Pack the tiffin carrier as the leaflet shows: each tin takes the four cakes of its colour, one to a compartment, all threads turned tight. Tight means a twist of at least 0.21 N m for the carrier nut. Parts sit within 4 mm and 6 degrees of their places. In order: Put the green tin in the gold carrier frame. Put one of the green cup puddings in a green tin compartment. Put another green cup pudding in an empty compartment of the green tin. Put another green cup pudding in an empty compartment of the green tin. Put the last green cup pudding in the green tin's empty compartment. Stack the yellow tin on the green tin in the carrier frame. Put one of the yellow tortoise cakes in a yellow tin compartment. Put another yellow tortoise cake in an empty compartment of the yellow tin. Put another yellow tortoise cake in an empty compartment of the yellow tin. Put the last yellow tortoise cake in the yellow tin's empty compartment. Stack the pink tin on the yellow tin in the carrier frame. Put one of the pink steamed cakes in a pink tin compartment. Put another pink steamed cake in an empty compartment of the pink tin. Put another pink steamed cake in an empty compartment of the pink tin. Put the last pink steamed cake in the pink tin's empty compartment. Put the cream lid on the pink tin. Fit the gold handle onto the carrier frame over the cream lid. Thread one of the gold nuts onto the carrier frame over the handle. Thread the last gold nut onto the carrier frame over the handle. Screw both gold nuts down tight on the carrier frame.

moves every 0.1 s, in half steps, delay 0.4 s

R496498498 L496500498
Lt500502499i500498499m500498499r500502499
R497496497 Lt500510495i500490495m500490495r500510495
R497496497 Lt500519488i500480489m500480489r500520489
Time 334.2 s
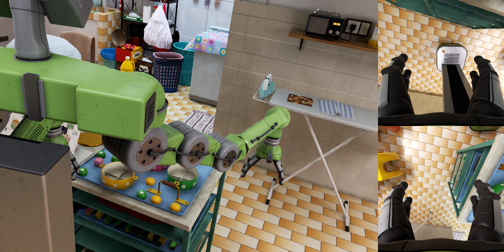C528 R593691516500600500401500517126t518426647i518574647m482574647r482426647e537638463 L402691493500600500599500483126t518574647i518426647m482426647r482574647e381654423

L499498497t500522484i500476485m500476485r500524485
Lt500517486i500481487m500481487r500519487
hold
Li500496496m500496496r500504496
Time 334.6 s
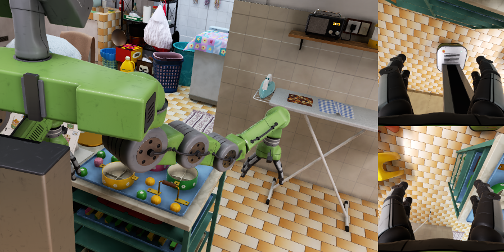C528 R593691516500600500401500517126t518426647i518574647m482574647r482426647e537638463 L401691493500600500599500483126t518581643i518420644m482420644r482580644e381654423

hold
hold
Rt500498499i500503499m500503499r500497499
Rt500490495i500510495m500510495r500490495
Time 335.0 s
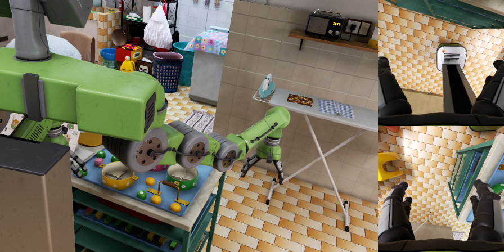C528 R593691516500600500401500517126t518426647i518574647m482574647r482426647e537638463 L402691493500600500599500483126t518601628i518398630m482398630r482602630e381654423

Rt500481488i500520489m500520489r500480489
Rt500477483i500524484m500524484r500476484
Rt500482485i500519486m500519486r500481486
Rt500492492
hold
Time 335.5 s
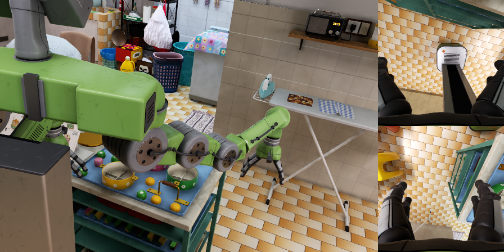C528 R593691516500600500401500517126t518423645i518577645m482577645r482423645e537638463 L402691493500600500599500483126t518601627i518398629m482398629r482602629e381654423

hold
hold
hold
Le502508505
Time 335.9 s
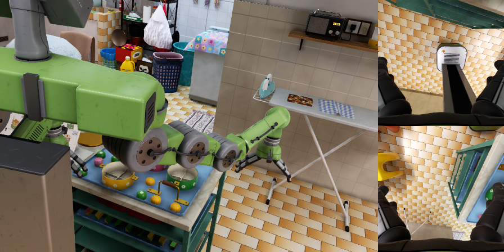C528 R593691516500600500401500517126t518399627i518601630m482601630r482399630e537638463 L402691493500600500599500483126t518601627i518398629m482398629r482602629e381654423

Rt500503502i500497502m500497502r500503502 L496502498t500497502i500503502m500503502r500497502
R486498496500498500500t500508507i500491505m500491505r500509505 L496510500t500492506i500509505m500509505r500491505
R469496495500494500500t500513511i500487509m500487509r500513509 L493524501500498500500t500488509i500513508m500513508r500487508
R440498491500490500500t500512509i500487508m500487508r500513508 L486550507500494500500t500497502i500504502m500504502r500496502
R419498490500486500500t500512509i500489508m500489508r500511508 L477568512500490500500t500490506i500516509m500516509r500484509
R425500491500488500500t500511507i500489507m500489507r500511507 L474554515501490498500t500497502i500503502m500503502r500497502
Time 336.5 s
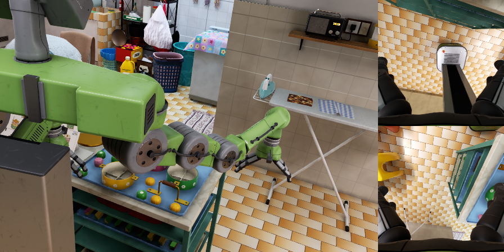C528 R593691515500600500401500517126t518400628i518601630m482601630r482399630e537639463 L402691493500600500599500483126t518601628i518398629m482398629r482602629e381655423

R448498494499492502500t500510506i500488507m500488507r500512507 L474526515503490499500i500502502m500502502r500498502
R463498495499494502500t500509504i500487505m500487505r500513505 L475512513502490501500t500501500i500504502m500504502r500496502
R469500495499494502500t500507503i500488503m500488503r500512503 L477510512500490500500t500489505i500522509m500522509r500478509
R467500494499494502500t500505501i500490501m500490501r500510501 L477510512500490500500t500499501i500498499m500498499r500502499
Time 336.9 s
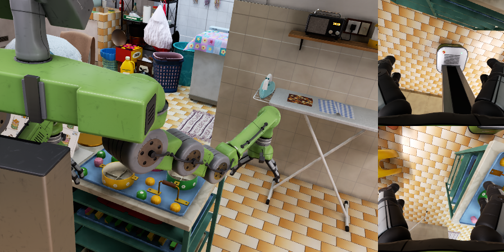C528 R583691514501600501401500510126t518415640i518586639m482586639r482414639e530650461 L399701495499600499599501487126t518591635i518410636m482410636r482590636e382663424

R466498494497494501500t500505500i500489500m500489500r500511500 L476510514500490500500
R464496493498494499500t500505500i500488500m500488500r500512500 L474510515502488501500
R459498493500494500500t500508500i500488500m500488500r500512500 L469512515502488501500
R434498491500490500500t500510500i500488500m500488500r500512500 L448510528502478501500t500501500
